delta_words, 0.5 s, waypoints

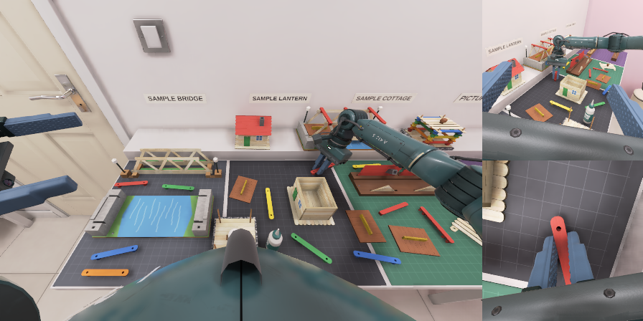R 290 498 435, -22 97 -10, -41 0 91, 14. L -227 153 168, 89 7 44, 43 12 -89, 110. Base. Head 0 46. Camera 515, 0 72 69, 100 0 0

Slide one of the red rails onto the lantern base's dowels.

R left 3 up 21 near 2 tipaway 0 close 6 B500500500
